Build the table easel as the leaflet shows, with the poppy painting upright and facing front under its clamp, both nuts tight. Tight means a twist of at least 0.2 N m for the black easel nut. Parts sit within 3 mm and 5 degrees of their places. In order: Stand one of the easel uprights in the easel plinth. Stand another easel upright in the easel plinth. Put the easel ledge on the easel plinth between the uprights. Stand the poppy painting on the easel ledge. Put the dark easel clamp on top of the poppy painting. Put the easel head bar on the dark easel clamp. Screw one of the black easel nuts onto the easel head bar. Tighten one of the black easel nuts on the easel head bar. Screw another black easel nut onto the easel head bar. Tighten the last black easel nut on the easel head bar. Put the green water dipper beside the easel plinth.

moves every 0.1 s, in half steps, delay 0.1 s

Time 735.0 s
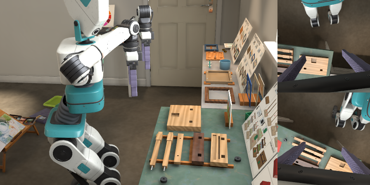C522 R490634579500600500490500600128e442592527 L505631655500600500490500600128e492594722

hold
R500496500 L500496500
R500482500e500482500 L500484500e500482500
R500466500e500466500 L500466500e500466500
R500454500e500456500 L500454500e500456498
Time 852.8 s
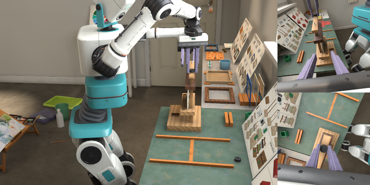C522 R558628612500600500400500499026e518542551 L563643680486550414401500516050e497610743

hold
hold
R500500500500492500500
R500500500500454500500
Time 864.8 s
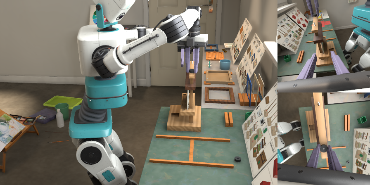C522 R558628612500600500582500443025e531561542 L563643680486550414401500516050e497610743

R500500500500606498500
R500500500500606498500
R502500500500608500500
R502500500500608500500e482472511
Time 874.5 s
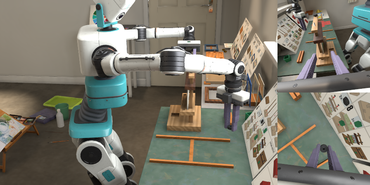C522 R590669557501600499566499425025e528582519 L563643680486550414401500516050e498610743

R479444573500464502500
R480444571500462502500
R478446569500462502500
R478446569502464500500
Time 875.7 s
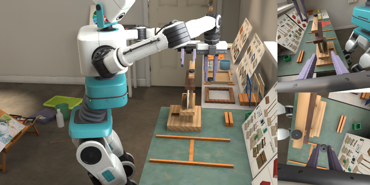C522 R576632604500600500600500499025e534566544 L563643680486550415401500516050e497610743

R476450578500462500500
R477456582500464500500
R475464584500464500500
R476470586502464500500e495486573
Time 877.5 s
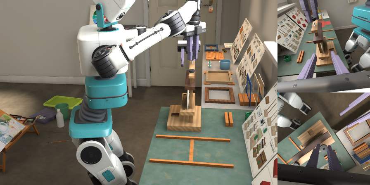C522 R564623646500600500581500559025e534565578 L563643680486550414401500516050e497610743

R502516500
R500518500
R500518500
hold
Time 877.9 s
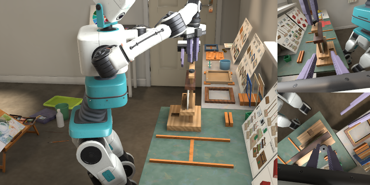C522 R564627646500600500581500558025e534567577 L563643680486550414401500516050e497610743

hold
R500502500
R500502500500506500500
R500502500500542500500
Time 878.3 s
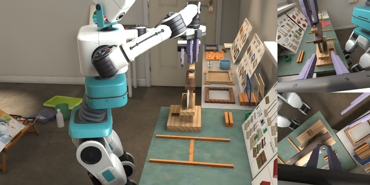C522 R564627646500600500582500557025e534567577 L563643680486550414401500516050e497610743

R500502500500582500500
R500502500500598500500e490482502
R500502500500600500500
R500502500500602500500
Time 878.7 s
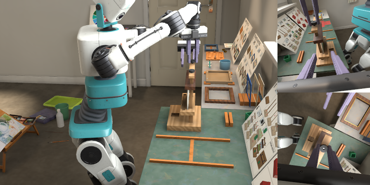C522 R564627646500600500600500493025e533564578 L563643680486550414401500516050e497610743

R500502500500602500500
R500502500500602500500
R500502500500602500500
R500502500500602500500e487480505
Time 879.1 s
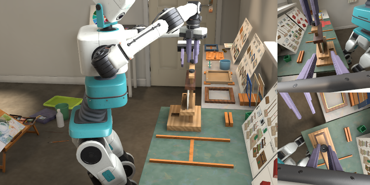C522 R564628646500600500566500425025e531561579 L563643680486550414401500516050e497610743

R500502500500602500500
R500502500500602500500
R500502500500602500500
R502502500500602500500
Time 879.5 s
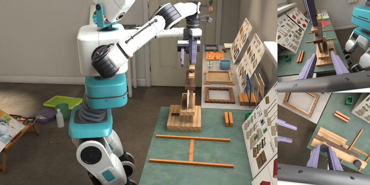C522 R564628646500600500495500400025e528557580 L563643680486550414401500516050e497609743

R502502500500602500500
R500502500500602500500e482480513
R500502500500600498500
R500502500500600498500
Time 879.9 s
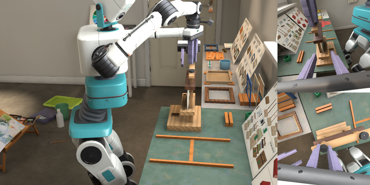C522 R564628646500600500427500432025e525553582 L563643680486550414401500516050e497609743

R502502500500602500500e495496505
R502502500500602500500
R502502500500596500510
R500502500500560500500
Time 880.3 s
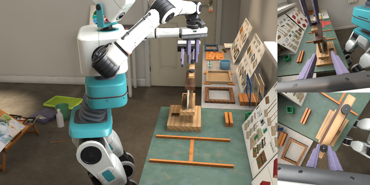C522 R564628646500600500400500500025e523551584 L563643680486550414401500516050e497610743

hold
hold
R500500500500492498500
R500498500500454498500
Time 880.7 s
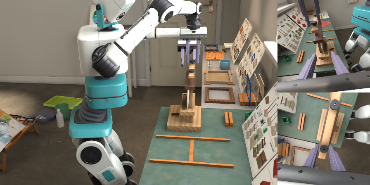C522 R564628646500600500400500507035e522551584 L563643680486550414401500516050e497610743

R500498500500414500500
R500500500500394500500
R502502500500392500500
R500500500500392500500
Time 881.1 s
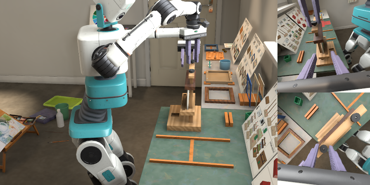C522 R564628646500600500421500439035e526554581 L563643680486550414401500516050e497610743

R500500500500392500500
R500500500500392500500
R500500500500392500500
R500500500500392500500
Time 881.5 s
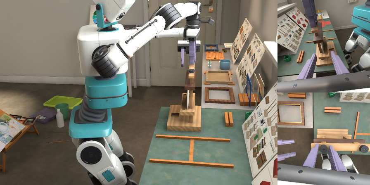C522 R564628646500600500491500400035e530559579 L563643680486550414401500516050e497610743

R500500500500392500500e509512496
R500500500500390500500
R500500500500390498500
R500502500500392500500
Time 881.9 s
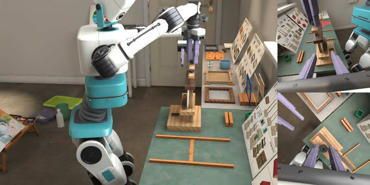C522 R564628646500600500567500426035e532562578 L563643680486550414401500516050e497609743

R500502500500392500500
R500500500500392500500
R500500500500392500500
R500500500500392500500
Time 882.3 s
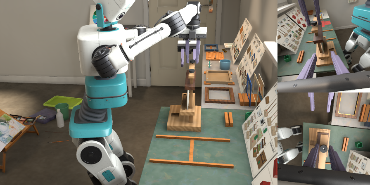C522 R564628646500600500600500498035e534566577 L563643680486550414401500516050e497609743

R500500500500392500500e504510501
R500500500500392500500
R498500500500392500500
R500500500498392500500
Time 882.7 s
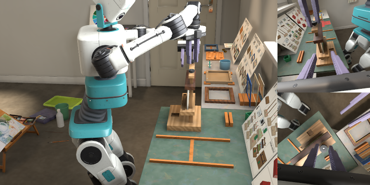C522 R564628646500600501569499572035e535569577 L563643680486550414401500516050e497610743

R500500500498390500500
R500500502500390500500
R500502500500392500500
R500500498500392500500
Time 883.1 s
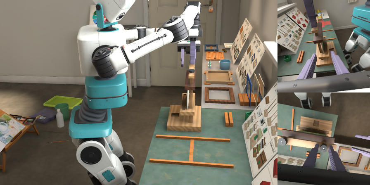C522 R564628646500600500494500600035e537572577 L563643680486550414401500516050e497610743

R500500500500392500500e502504500
R500500500500392500500
R500500500500400500500
R500500500500438500500
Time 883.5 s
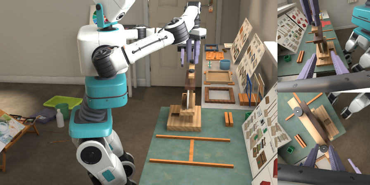C522 R564628646500600500424499565035e537574577 L563643680486550414401500516050e497609743

R500500500500478500500
hold
R500500500500500498465
hold
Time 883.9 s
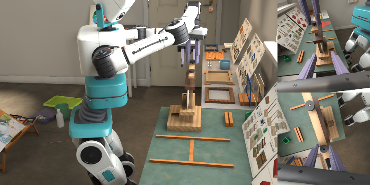C522 R564628646500600500418500557035e537574577 L563643680486550414401500516050e497609743

hold
hold
hold
hold
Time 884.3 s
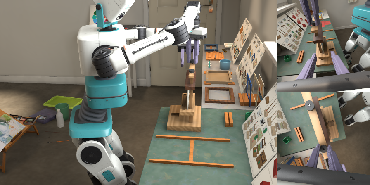C522 R564628646500600500418500558026e537574577 L563643680486550414401500516050e497609743

R500502500500508500500
R500502500500546500500
R500502500500586502500
R500502500500604502500
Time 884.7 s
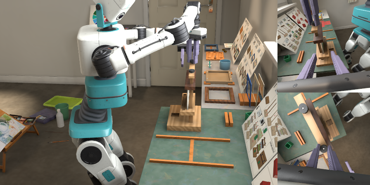C522 R564628646500600500442500581025e537573577 L563643680486550414401500516050e497609743

R500502500500608500500
R500502500500608500500
R500502500500608500500e494484501
R500502500500610500500
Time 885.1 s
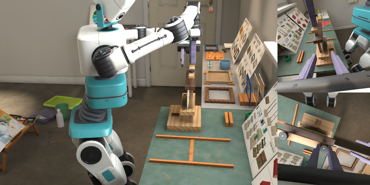C522 R564628646500600500520500598025e536571577 L563643680486550414401500516050e497609743

R500502500500610500500
R500502500500608500500
R500502500500608500500
R502502500502608500500
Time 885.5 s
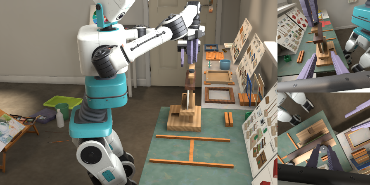C522 R564628646500600500585500552025e535568577 L563643680486550414401500516050e497609743

R502502500502608500500e492482500
R502502500500610500500
R500502500500610500500
R500502500500608500500
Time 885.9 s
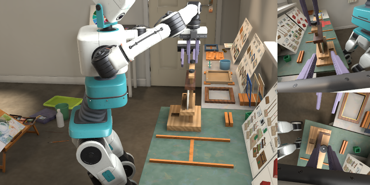C522 R564628646500600500596500472025e533565578 L563643680486550414401500516050e497610743

R500502500500608500500
R500502500500608498500
R500502500500608498500
R502502500500610500500e487478507
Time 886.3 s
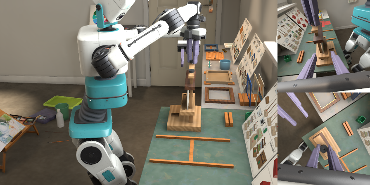C522 R564628646500600500546500411025e532562578 L563643680486550414401500516050e497610743

R502500500500610500500
R500500500500608500500
R500500500498608500500
R500500500498608500500
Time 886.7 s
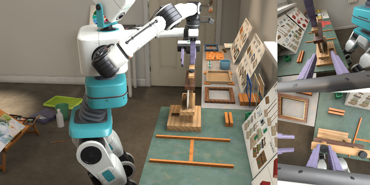C522 R564628646500600500465500406025e529557580 L563643680486550414401500516050e497610743

R500500500500608500500
R500500500500608500500
R500500500498608500500
R500500500498608500500e480482517
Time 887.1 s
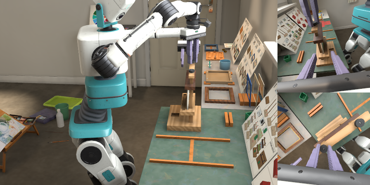C522 R564628646500600500408500461025e526554582 L563643680486550414401500516050e497610743

R500500500500602500500
R500500500500564500500
hold
hold
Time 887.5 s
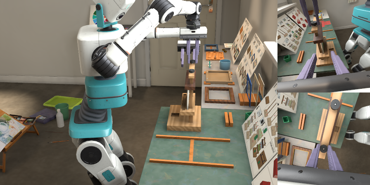C522 R564628646500600500400500509025e523551584 L563643680486550414401500516050e497610743

R500500500500500500500
hold
R500500500500500500510
hold
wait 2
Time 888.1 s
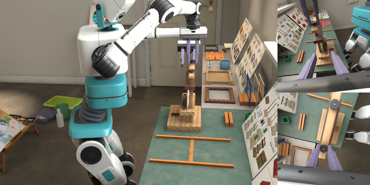C522 R564628646500600500400500509031e523551584 L563643680486550414401500516050e497610743

R500500500500492500500
R500500500500454500500
R500502500500414500500
R500502498500396500500
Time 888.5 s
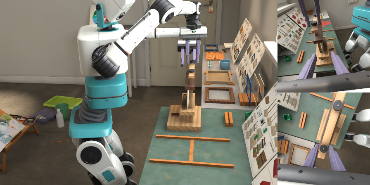C522 R564628646500600500401500485035e525553582 L563643680486550414401500516050e497610743

R500500498500392500500
R500500500500392500500
R500500500500392500500
R500500502500392500500e509514496
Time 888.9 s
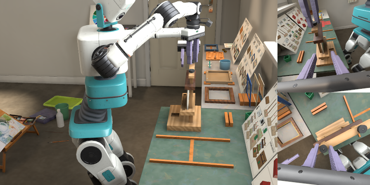C522 R564628646500600500443500418035e529557580 L563643680486550414401500516050e497610743

R500500500500392500500
R500500500500392498500
R500500500500392498500
R500500500500392500500
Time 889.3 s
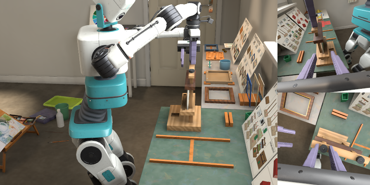C522 R564628646500600500521500402035e531561579 L563643680486550414401500516050e497610743

R500500500500390500500
R500500500500390500500
R500502500500392500500
R500500500500392500500e508512498
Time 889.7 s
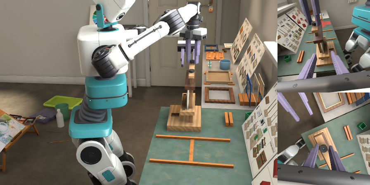C522 R564628646500600500586500450035e533565577 L563643680486550414401500516050e497610743

R500500500500392500500
R500500500500392500500
R500502500500392500500
R500500500498392500500
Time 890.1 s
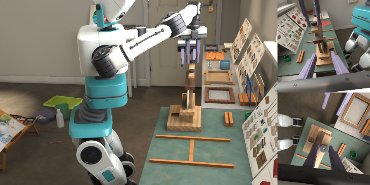C522 R564628646500600501596500529035e535568577 L563643680486550414401500516050e497609743

R500500500498392500500
R499500502500392500500
R500500500500392500500e502506500
R500500500500390500500
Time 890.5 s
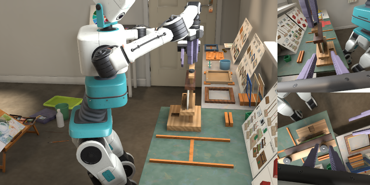C522 R564628646500600500544500590035e536571577 L563643680486550414401500516050e497610743

R500500500500390500500
R500500500500392500500
R500500500500392500500
R500500500500392500500
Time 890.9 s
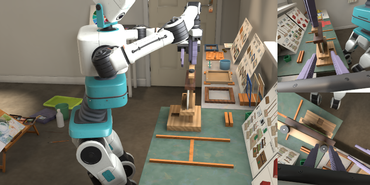C522 R564628646500600500464500593035e537573577 L563643680486550414401500516050e497610743

R500500500500400500500
R500502500500438500500
R500502500500478498500
R500500500
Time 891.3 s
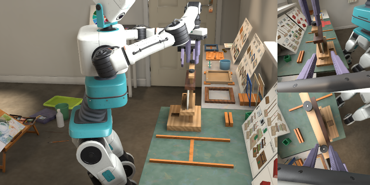C522 R564628646500600500419499558035e538575577 L563643680486550414401500516050e497610743

R500498500500500500464
hold
hold
hold
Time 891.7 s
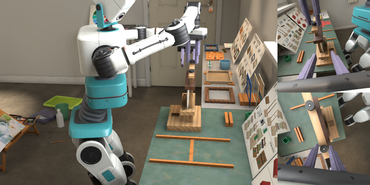C522 R564628646500600500418500557025e538575577 L563643680486550414401500516050e497610743

hold
hold
R500500500500508500500
R500500500500546500500
R500500500500586500500
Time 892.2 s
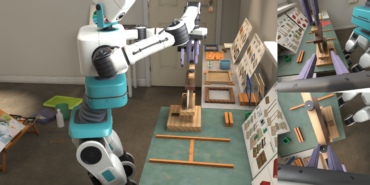C522 R564628646500600500422500563024e538574577 L563643680486550414401500516050e497610743

R500500500500604500500e494482501
R500500500500608500500
R500500500500610500500
R502500500500610500500
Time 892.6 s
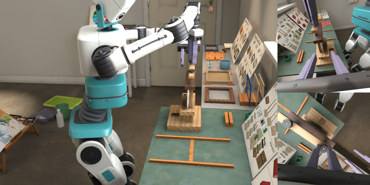C522 R564628646500600500489500599024e536571577 L563643680486550414401500516050e497610743

R502500500500608500500
R500500500500608500500
R500500500500608500500
R500500500500608500500
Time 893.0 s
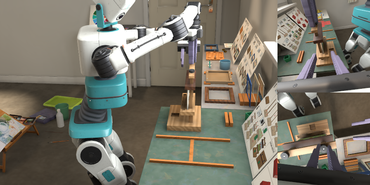C522 R564628646500600500566500575024e536569577 L563643680486550414401500516050e497610743

R500500500500610500500
R500500498500610500500e492480500
R500500498500608500500
R500500500500608500500
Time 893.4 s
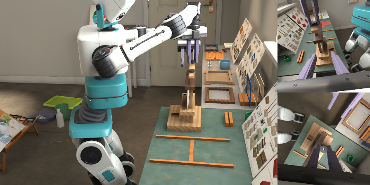C522 R564628646500600500600500503024e534566577 L563643680486550414401500516050e497609743

R500500500500608500500
R500500500500608500500
R500500500500608500500
R500500500500610500500e487480505
